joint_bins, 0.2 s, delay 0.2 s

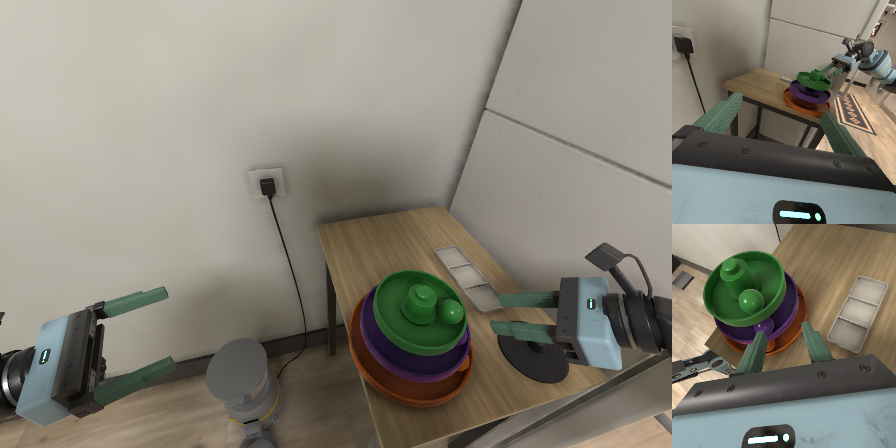R joints 46 59 -13 127 85 -65 160, 467 -231 126, 39 66 -65, 87 -50 1, 49. L joints -2 33 33 137 112 -54 123, 366 273 161, 60 -80 -7, -80 -60 0, 110. Torso joints 367. Base. Camera 213 10 499, 76 9 -64, 12 -99 0

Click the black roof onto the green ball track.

85 132 162 129 116 147 140 114 128 128 128 128 128 128 128 255 128 128 128 128
